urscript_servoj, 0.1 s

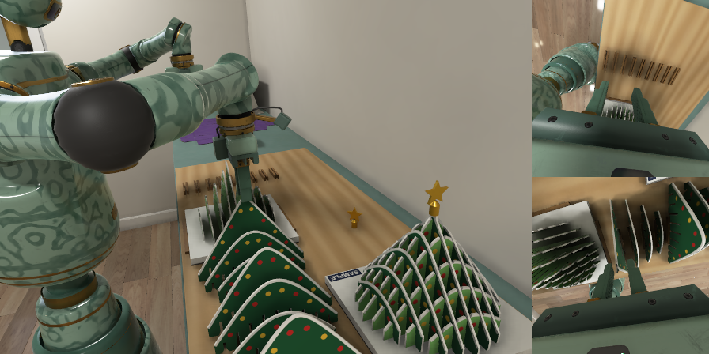R joints 103 52 -94 113 -121 109 25, 441 -234 191, 0 0 -100, 0 -100 0, 24. L joints 113 64 -86 123 150 -126 15, 380 280 277, 0 0 -100, 100 0 0, 40. Torso joints 345. Base. Camera 347 -852 472, 20 90 -38, 97 -25 -8
servoj([1.8021, 0.9134, -1.6356, 1.9729, -2.1067, 1.9022, 0.4440]) # right
rq_move(200) # right
servoj([1.9659, 1.1234, -1.5074, 2.1434, 2.6251, -2.2029, 0.2633]) # left
rq_move(162) # left
set_torso([0.345])
set_base([0.000, 0.000, 0.0000])

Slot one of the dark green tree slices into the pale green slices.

servoj([1.8011, 0.9143, -1.6359, 1.9740, -2.1070, 1.9016, 0.4445]) # right
rq_move(255) # right
